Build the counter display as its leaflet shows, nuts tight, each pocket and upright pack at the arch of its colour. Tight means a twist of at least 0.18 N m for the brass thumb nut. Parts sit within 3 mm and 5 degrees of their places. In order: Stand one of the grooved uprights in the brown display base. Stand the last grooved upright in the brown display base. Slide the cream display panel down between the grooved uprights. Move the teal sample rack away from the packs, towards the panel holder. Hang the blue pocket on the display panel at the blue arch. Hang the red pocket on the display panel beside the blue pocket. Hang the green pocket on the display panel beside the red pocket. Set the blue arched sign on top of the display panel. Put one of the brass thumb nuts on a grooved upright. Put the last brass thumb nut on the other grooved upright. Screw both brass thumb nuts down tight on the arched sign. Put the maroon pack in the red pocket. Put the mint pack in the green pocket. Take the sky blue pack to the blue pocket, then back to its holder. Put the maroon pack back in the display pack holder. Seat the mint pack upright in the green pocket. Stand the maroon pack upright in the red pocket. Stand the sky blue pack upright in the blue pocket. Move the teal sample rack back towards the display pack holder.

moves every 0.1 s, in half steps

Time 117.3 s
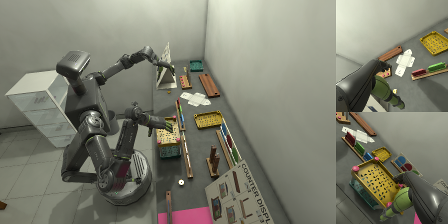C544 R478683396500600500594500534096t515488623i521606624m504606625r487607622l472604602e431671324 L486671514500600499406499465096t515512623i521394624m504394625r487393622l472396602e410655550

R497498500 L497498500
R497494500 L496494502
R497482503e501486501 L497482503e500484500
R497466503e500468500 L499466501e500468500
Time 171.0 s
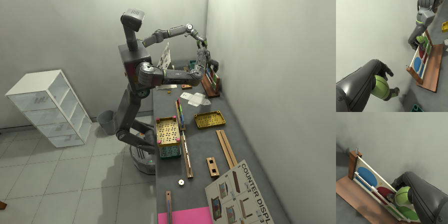C544 R582699567502600502596498529000t515539624i521554625m504552625r488550621l472550609e533659485 L569677627522597486419526552022t515479625i515427625m506456574r490460566l479461560e468641631

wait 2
R498498496t499510497i500494498m500499500r500499500
Rt500503499i500498499r500499500
Rt500499500i500501500m500501500r500501500l500501500
Rt500497500i500503500m500503500r500504500l500504500
Rt500495500i500505500m500506500r500503499l499505500
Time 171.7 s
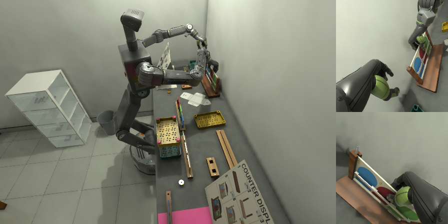C544 R582700567502600502596498529004t515537625i521557625m503554625r488552621l473552609e533659485 L569677627522597486419526552022t515479625i515427625m506456574r490460566l479461560e468641631

Rt500487499i500511499m500511499r500513500l499514500
Rt500490500i500510500m500511500r500510500
Rm500509500r500509501l500510500
Rr500508501l501507500
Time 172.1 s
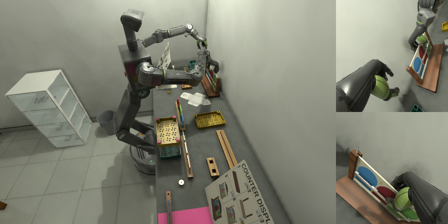C544 R582700567502600502596498529025t515527624i521567625m503566625r488562621l472565609e533659485 L569677627522597486419526552022t515479625i515427625m506456574r490460566l479461560e468641631

hold
hold
R499492499r500501500
R499486499l500501500
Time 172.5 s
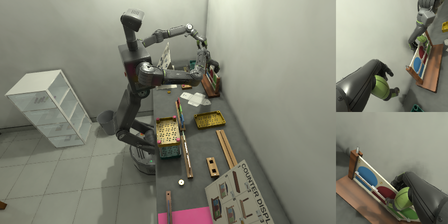C544 R582699567502600502596498529026t515526624i521567625m503567625r488568622l473569609e533659485 L569677627522597486419526552022t515479625i515427625m506456574r490460566l479461560e468641631

R499472499
R498458496
R496444490e510470498
R495438479
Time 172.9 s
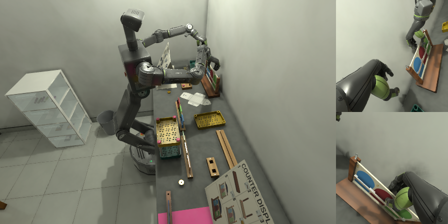C544 R582691566502600502596498529026t515526624i521567625m503567625r488568622l473570609e535655484 L569677627522597486419526552022t515479625i515427625m506456574r490460566l479461560e468641631

R492438459500498500500
R487444438500496500500
R481452418499494501500
R479456406499492501500
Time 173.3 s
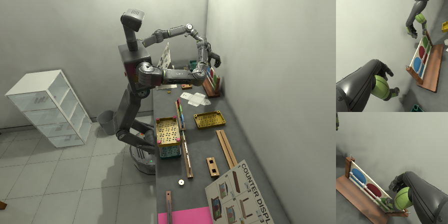C544 R579679554502600502595497532026t515526624i521567625m503567625r488568622l473570609e538652472 L569677627522597486419526552022t515479625i515427625m506456574r490460566l479461560e468641631

R479458403499492501500
R478458402499492501500e501488409
R478458402499494501500e496484411
R479458403499494501500e491484414 L497498497
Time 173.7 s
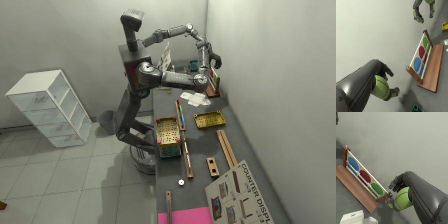C544 R575670533502600502593498537026t515526624i521567625m503567625r488568622l473570609e538649452 L569677627522597486419526552022t515479625i515427625m506456574r490460566l479461560e468641631

R479462409497492503500
R481464416499494501500
R486474437499496501500
R492482459
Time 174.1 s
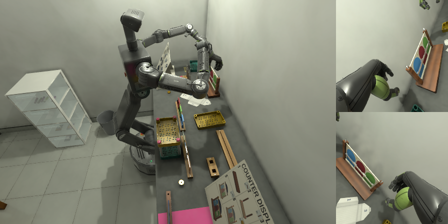C544 R571663516501600501591498541026t515526624i521567625m503567625r488568622l473570609e535647437 L569677627522597486419526552022t515479625i515427625m506456574r490460566l479461560e468641631

R495490482499498501500
hold
hold
hold
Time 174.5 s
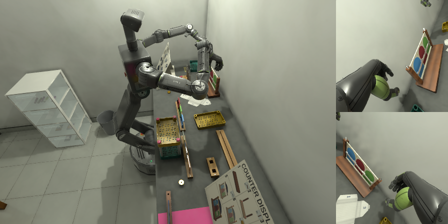C544 R570662514501600500591499542026t515526624i521567625m503567625r488568622l473570609e534647435 L569677627522597486419526552022t515479625i515427625m506456574r490460566l479461560e468641631

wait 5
Rt500499500i500502501m501499500
Rt500491501i499511502m501493496r500495497l500499500
Rt500478502i497523502m501481478r501481485l503487495
Rt500469500i495532498m501479462r502471464l506471479
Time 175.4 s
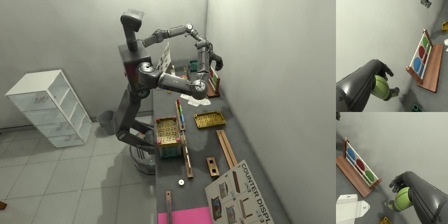C544 R570662514501600500591499542036t515518626i520578628m504559619r488561617l473567608e534646435 L569677627522597486419526552022t515479625i515427625m506456574r490460566l479461560e468641631

Rt501474498m502487459r502478454l506471462
Rt500481496i497516496m502495472r501491461l502483461
Rm500499488r501500482l500496473
Rm500498494r500502494l500502489
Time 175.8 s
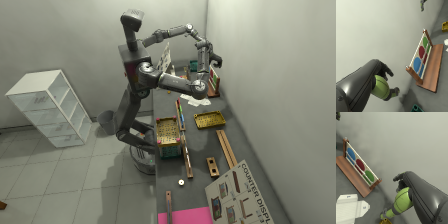C544 R570662514501600500591499542070t515490623i515604624m506544577r490539569l478538566e534646435 L569677627522597486419526552022t515479625i515427625m506456574r490460566l479461560e468641631

Rm500499497r500501497l501500497
Rl501500497
Rl500500498
Rl500500498 B498496499
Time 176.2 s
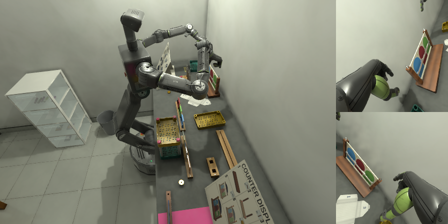C544 R570662514501600500591499542071t515488623i515605624m506543574r490540566l479539560e534646435 L569677627522597486419526552022t515479625i515427625m506456574r490460566l479461560e468641631

B494489496
B490482493
R497496489503500500500 B486475490
B482467488
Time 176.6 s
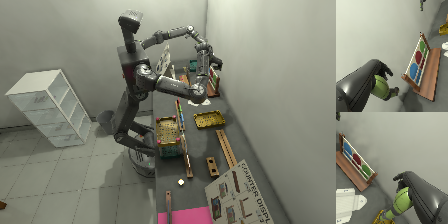C544 R569662501501600500592499539071t515488623i515605624m506543574r490540566l479539560e531647425 L570677613522597485420526554022t515479625i515427625m506456574r490460566l479461560e468641622

B478461486
B475456484
B472451482
B470447481
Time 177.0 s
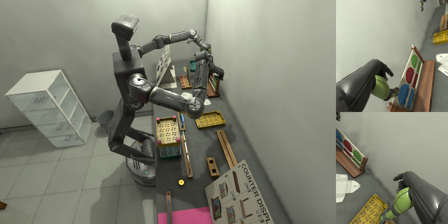C544 R563662467501600500594499534071t515488623i515605624m506543574r490540566l479539560e521647390 L571677579521597484423526559022t515479625i515427625m506456574r490460566l479461560e470641592

B468444479
B466441478
B465440478
B465439478
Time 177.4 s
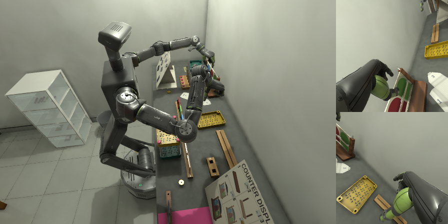C544 R556662433501600501596499528071t515488623i515605624m506543574r490540566l479539560e510647364 L570677544520597483427526563022t515479625i515427625m506456574r490460566l479461560e470641567

B466440478
B466441478
B468444479
B470448481
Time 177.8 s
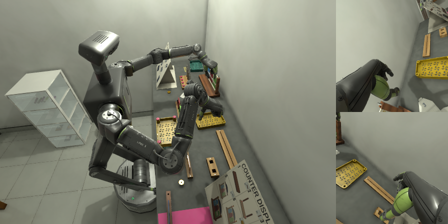C544 R545662395501600501598499522071t515488623i515605624m506543574r490540566l479539560e495647330 L567676506519597482431526568022t515479625i515427625m506456574r490460566l479461560e469641535

B473452482
B476457484
B479462486
B482469489
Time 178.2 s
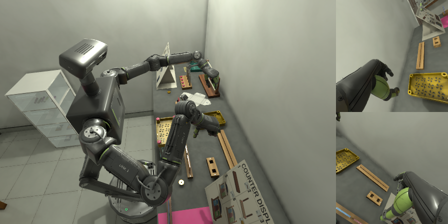C544 R536662369501600501598499517071t515488623i515605624m506543574r490540566l479539560e482647305 L563677479518597481435526571022t515479625i515427625m506456574r490460566l479461560e467641511

B486476491
B490483494
B495490496
hold
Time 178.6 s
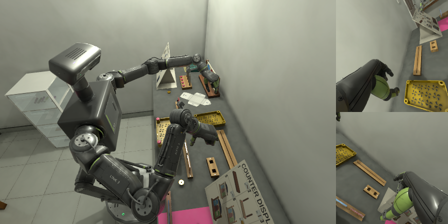C544 R532662360501600501599499516072t515488623i515605624m506543574r490540566l479539560e477647295 L561676469518597481436526572022t515479625i515427625m506456574r490460566l479461560e465641501

hold
hold
hold
hold
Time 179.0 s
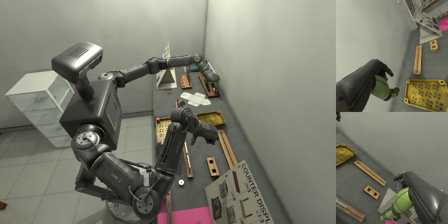C544 R533662362501600500599499516071t515488623i515605624m506543574r490540566l479539560e477647295 L561677470517597481436526572022t515479625i515427625m506456574r490460566l479461560e465641501

hold
hold
hold
hold
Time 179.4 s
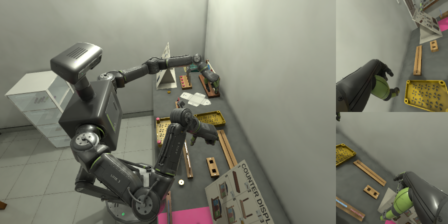C544 R533662361501600501599499516071t515488623i515605624m506543574r490540566l479539560e476647295 L561677470517597481436526572022t515479625i515427625m506456574r490460566l479461560e465641501

hold
hold
hold
hold
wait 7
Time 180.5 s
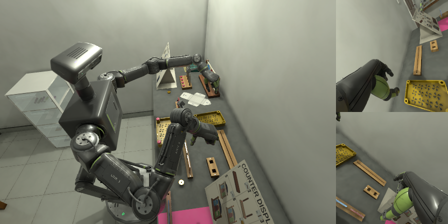C544 R533662361501600501599499516071t515488623i515605624m506543574r490540566l479539560e477647295 L561677470517597481436526572022t515479625i515427625m506456574r490460566l479461560e465641501

R493500502500494500500t500514502i499485502 L484500493501504501500t500497500i500503500
R486504506500488500500t500518502i499482502 L467502485503508500500t500494499i500505499r500500499l500500499
R476510511500480500500i500484501 L443506476504512501500t500495500i500505500r500499500l500501500
R466514515500472500500t500512500i500488500 L424508469506516503500t500497499r500499500l500501500
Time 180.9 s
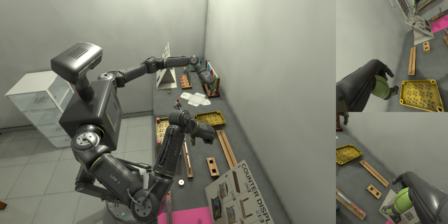C544 R529664363500600500596499527046t515505625i515587625m506543574r490540566l479539560e475648294 L552678466515597482441523577015t515474624i515432625m507456574r490460566l479461559e461642506

R462518519500466500500t500511500i500489500 L411510463509520503500t501494499i501506499m500500498r500500499l500500499
R461520521500462500500t500513500i500488500 L406510460509522505500t500499500i500501500m499500500r500501500l500499500e463496533
R462520519500462500500t500511500i500488500 L404512459509522505500t500496500i500505499m500500499r500500499l501499499e463492531
R462520519500462500500t500509500i500489500 L406510457509522505500t500501500i499500500m500500501r500500501l501500501
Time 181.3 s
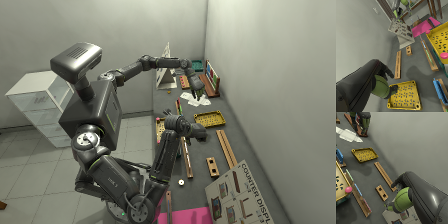C544 R521669368501600500585499553025t515518625i515573625m506543574r490540566l479539560e472651291 L532681458510599487454516587010t515471624i516436625m506456573r490460565l479461559e451642514

R461520521500462500500t500509500i500495500 L406512457509524505500t499502500i499498500m500500501
R459520519500464500500t500499500 L406514460509524505500t500503501
R459518519500464500500t501504499i501493499m500500499r500500499l500500499 L406512460507522504500
R461518521500462500500t500503500i500497500m500501500r501500500 L407510458507522504500
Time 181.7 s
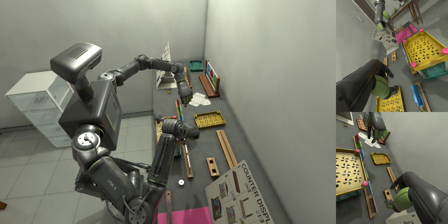C544 R513673372501600500566500575018t515523624i515567625m506543574r490540566l478539560e470654289 L512684449505599492469510595014t515474625i515433625m506456574r490460566l479461560e444642519

R461520521500462500500t501505499i501496499r500500499 L404512459509522505500e486490509
R462520519500464500500t500503500i500501500m500500501r500500501 L407512458509522505500
R461520521500462500500t500501500 L411510460507522504500
R461518521500462500500 L420510465507520504500
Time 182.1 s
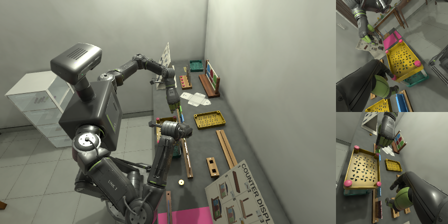C544 R505678377501600500542500591014t515526624i516567625m506543574r490540566l478539559e470657290 L492686440502600497485503599014t515474625i515433625m506456574r490460566l479461560e441641521

R461520521500462503500e502506507 L439508475506514503500
R461518521499462501500 L459504483504510501500
R462518519500464500500 L479500491
R461520521500464500500
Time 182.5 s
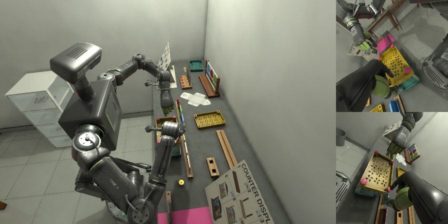C544 R497683382501600500515500599014t515526624i516567625m506543575r490540566l478539559e470659291 L484687437500600500491500600014t515474625i515433625m506456574r490460566l479461560e441641521

R462518519500466500500
R466516518500468500500 L500498500
R475512512500476500500
R483508506500484500500
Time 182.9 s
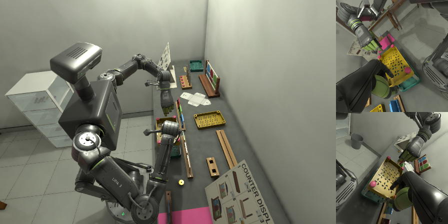C544 R490686385501600499494501600014t515526624i516567625m506543575r490540566l478539559e472662295 L485687437500600500491500600014t515474625i515433625m506456574r490460566l479461560e441641521

R492502503
hold
hold
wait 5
R496510499 L498510496
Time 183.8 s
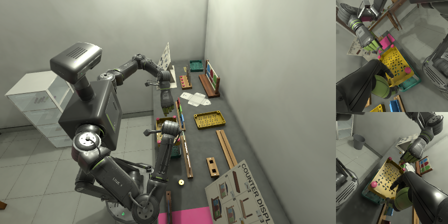C544 R490686386501600499492501600014t515526624i516567625m506543575r490540566l478539559e472662295 L485687437500600500491500600014t515474625i515433625m506456574r490460566l479461560e441641521

R494522497500498500500 L498520493499498501500
R496532496 L497528492
R496536496 L498530493
R494534497501500501500 L498530496
